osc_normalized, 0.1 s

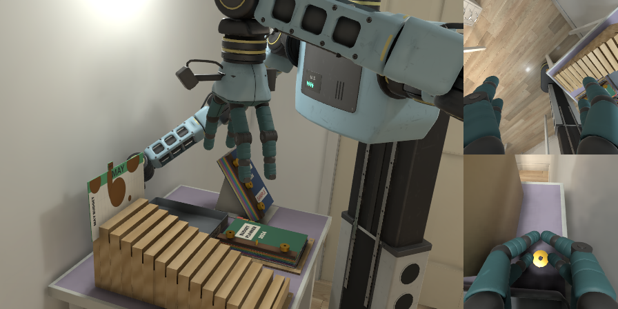R 516 -296 31, 47 54 -70, 76 -65 0, 0, tips 18 -8 131, 19 8 131, -19 17 131, -19 -18 131. L 415 217 443, 0 0 -100, 0 -100 0, 112, tips 19 66 131, 19 -66 131, -19 -66 131, -19 66 131. Base. Camera 681 778 663, -39 -86 -33, -92 40 6

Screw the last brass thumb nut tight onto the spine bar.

[-0.008, -0.009, 0.027, 0.000, 0.000, 0.000, 0.99, 0.000, 0.000, 0.000, 0.000, 0.000, 0.000, 0.000, 0.000, 0.000, 0.000, 0.000, 0.000, 0.000, 0.000, 0.000, 0.000, 0.000, 0.000, -1.00, 0.000, 0.000, 0.000, 0.000, 0.000, 0.000, 0.000, 0.000, 0.000, 0.000, 0.000, 0.000, 0.000, 0.000, 0.000]
